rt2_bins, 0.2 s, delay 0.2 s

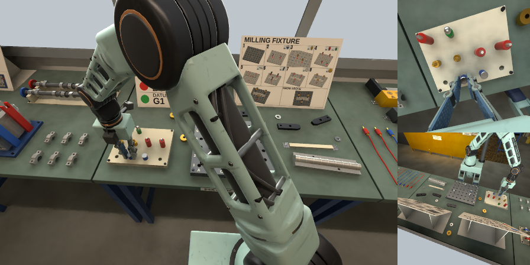R 355 414 44, 0 0 -100, -2 -100 0, 19. Base. Camera -4 139 625, 63 4 -77, 6 -100 0

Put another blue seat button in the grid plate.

0 128 126 145 128 128 128 238 128 128 128
